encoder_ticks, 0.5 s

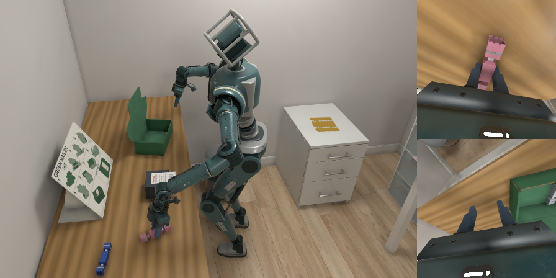R joints 51 51 -52 130 62 -102 62, 393 -197 150, 24 2 -97, -5 100 1, 47. L joints 109 105 -133 82 83 -51 22, 283 676 17, 20 15 -97, -63 78 -1, 26. Torso joints 385. Base. Camera -89 1559 1119, 13 -81 -56, -99 -16 -1
2631,2627,1453,3523,2754,884,2755,47,3290,3239,530,2985,2989,1467,2299,26,385,0,0,2048

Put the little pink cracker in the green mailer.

2630,2627,1453,3523,2754,884,2755,47,3285,3255,567,3002,2975,1436,2300,20,385,0,0,2048
